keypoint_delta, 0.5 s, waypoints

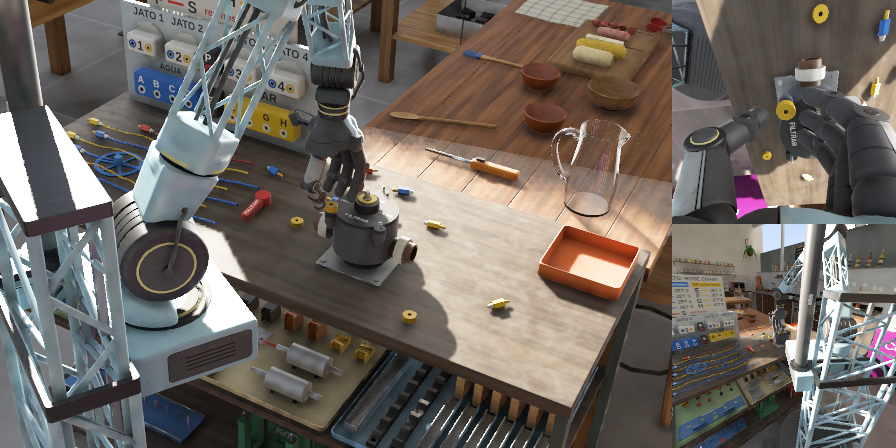R 26 1019 1622, 0 100 0, 62 0 78, 39, tips 0 -32 176, 30 30 178, 0 30 178, -30 29 178. Base. Camera 2010, 2 56 83, 100 -4 0

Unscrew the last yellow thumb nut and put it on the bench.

R499500502481500551524499448t500499500i500500500m500500500r500500500 B500500500
